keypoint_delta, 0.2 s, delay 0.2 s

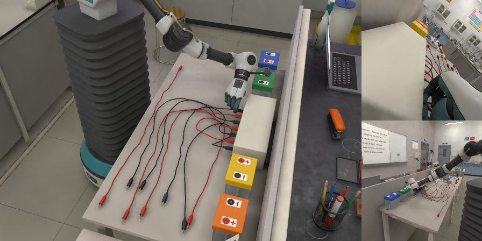R 235 978 1127, -9 96 -25, -39 -26 -88, 0, tips 14 39 105, 18 56 110, 6 45 62, -10 43 56, -22 42 51. Base. Camera 1019, 0 67 74, 100 0 0

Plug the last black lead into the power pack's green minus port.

R500498500504500501505501501t505509495i504485491m500500500r500500500l500500500 B500500500
